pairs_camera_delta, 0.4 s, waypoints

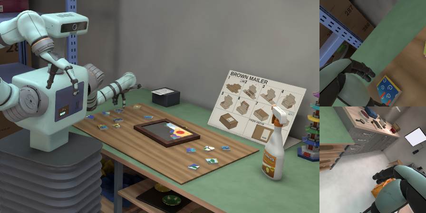R -286 -52 1265, -4 95 32, 90 18 -40, 81, tips 13 -10 103, 18 89 104, 3 90 105. L -237 -11 2555, -5 95 31, 68 26 -68, 60, tips 13 -3 105, 18 -75 105, 3 -75 105. Base. Camera 874, 5 -95 -32

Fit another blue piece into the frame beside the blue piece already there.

R: position x=+0 y=+0 z=+0 rotation rx=+0.0 ry=+0.0 rz=+0.1 | L: position x=-8 y=+4 z=+12 rotation rx=+0.5 ry=-6.0 rz=-2.1 grip=+1 thumb thumb_x=+0 thumb_y=+0 thumb_z=+0 index index_x=+0 index_y=-1 index_z=+0 middle middle_x=+0 middle_y=+0 middle_z=+0 | base forward=+0 left=+0 turn_left=+0.0
